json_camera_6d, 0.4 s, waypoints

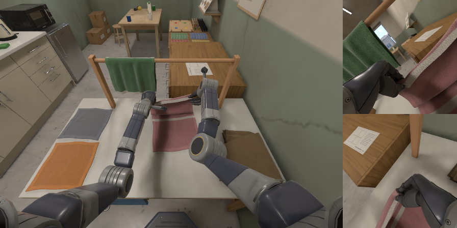R 122 -105 838, -64 12 76, 77 9 63, 0, tips 15 43 124, 22 53 126, 3 48 126, -12 47 122, -28 49 109. L -112 -77 856, 3 23 97, -5 97 -23, 0, tips 13 -37 124, 22 -50 126, 3 -51 126, -12 -47 121, -28 -49 109. Base. Head 0 48. Camera 1535, 0 -67 -75
{"right": {"position": [0.122, -0.105, 0.838], "rotation": [-0.004, -0.989, 0.150, 0.767, 0.093, 0.634], "gripper": 0.000, "thumb": [0.015, 0.043, 0.124], "index": [0.022, 0.053, 0.126], "middle": [0.003, 0.048, 0.126], "ring": [-0.012, 0.047, 0.122], "little": [-0.028, 0.049, 0.109]}, "left": {"position": [-0.112, -0.077, 0.856], "rotation": [0.998, 0.047, -0.039, -0.055, 0.972, -0.227], "gripper": 0.000, "thumb": [0.013, -0.037, 0.124], "index": [0.022, -0.050, 0.126], "middle": [0.003, -0.051, 0.126], "ring": [-0.012, -0.047, 0.121], "little": [-0.028, -0.049, 0.109]}, "base": [0.000, 0.000, 0.000], "head": [0.000, 0.838]}

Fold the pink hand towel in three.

{"right": {"position": [0.121, -0.141, 0.828], "rotation": [-0.004, -0.989, 0.145, 0.767, 0.090, 0.635], "gripper": 0.000, "thumb": [0.021, 0.085, 0.098], "index": [0.018, 0.027, 0.112], "middle": [0.006, 0.034, 0.118], "ring": [-0.012, 0.047, 0.122], "little": [-0.028, 0.049, 0.109]}, "left": {"position": [-0.113, -0.108, 0.844], "rotation": [0.998, 0.044, -0.043, -0.050, 0.987, -0.149], "gripper": 0.000, "thumb": [0.022, -0.079, 0.100], "index": [0.017, -0.024, 0.111], "middle": [0.005, -0.038, 0.118], "ring": [-0.012, -0.047, 0.121], "little": [-0.028, -0.050, 0.109]}, "base": [-0.001, 0.000, 0.000], "head": [0.001, 0.838]}
